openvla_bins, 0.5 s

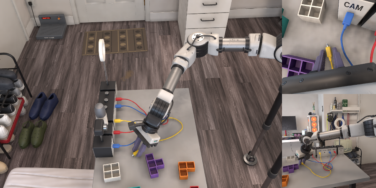R -15 237 1176, -38 82 44, -56 -58 59, 22. Camera 1823, -4 -70 -72

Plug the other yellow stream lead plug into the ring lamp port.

127 118 121 128 133 132 0
